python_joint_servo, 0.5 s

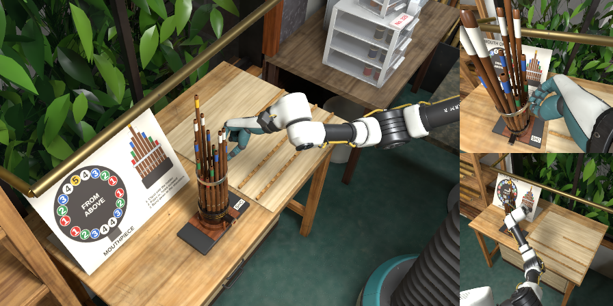R joints 36 35 78 5 -71 75, 605 -557 259, 53 10 -84, 28 -96 7, 0, tips 15 39 124, 24 54 125, 6 53 125, -10 43 56, -22 41 51. Torso joints 360. Base. Camera 1003 69 1136, -35 -54 -76, -84 55 0
arm.servo_j([0.629, 0.608, 1.369, 0.081, -1.236, 1.314])
arm.gripper.move(0.000)
arm.move_thumb(0.015, 0.039, 0.124)
arm.move_index(0.024, 0.054, 0.125)
arm.move_middle(0.006, 0.053, 0.125)
arm.move_ring(-0.010, 0.043, 0.056)
arm.move_little(-0.022, 0.041, 0.051)
torso.move(0.360)
base.move(0.000, 0.000, 0.000)

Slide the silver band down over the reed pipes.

arm.servo_j([0.515, 0.630, 1.383, 0.105, -1.073, 1.433])
arm.move_thumb(0.016, 0.049, 0.120)
arm.move_index(0.022, 0.048, 0.123)
arm.move_middle(0.006, 0.048, 0.123)
arm.move_little(-0.021, 0.041, 0.051)
